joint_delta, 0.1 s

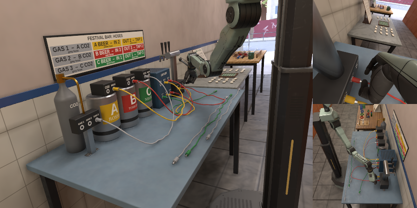R joints 61 43 59 -4 -72 58, 477 -665 891, 46 9 -88, -31 -92 -25, 9, tips 21 37 128, 24 76 131, 8 53 81, -14 49 72. Torso joints 639. Base. Camera 130 1064 1309, 32 -90 -31, -95 -31 -9

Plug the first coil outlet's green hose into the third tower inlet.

R506477574447446565499t501501501i500500500m500500507r500500506 B500500500
